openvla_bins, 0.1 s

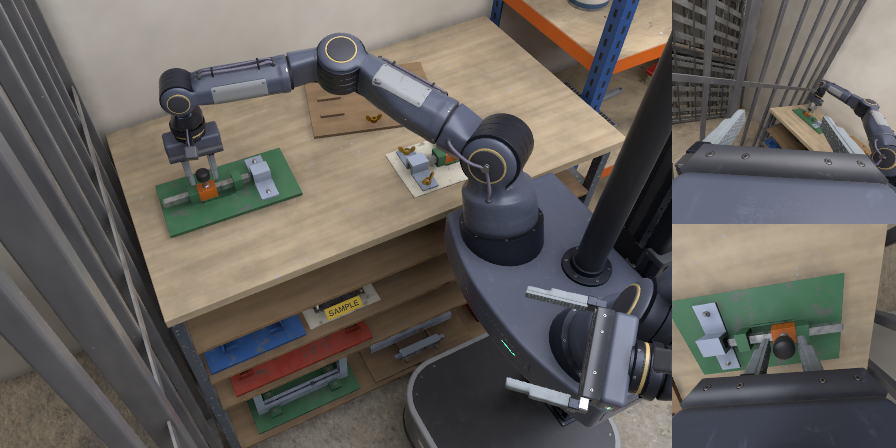R -287 -104 1308, 4 64 77, -95 27 -18, 39. L 239 144 765, -93 -21 32, 31 -89 33, 110. Base. Camera 1003, -4 -64 -77

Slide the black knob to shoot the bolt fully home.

128 128 128 128 101 96 90 128 128 128 128 128 128 255 128 128 128
